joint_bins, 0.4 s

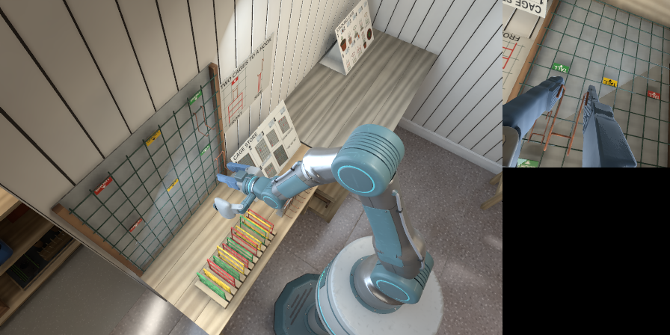R joints 0 27 133 0 -38 0, 630 -1 478, 85 0 -53, 0 100 0, 38. Torso joints 419. Base. Camera 263 392 1467, 27 -42 -87, -82 -57 2

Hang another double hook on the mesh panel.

97 116 101 189 165 89 80 128 128 128 128
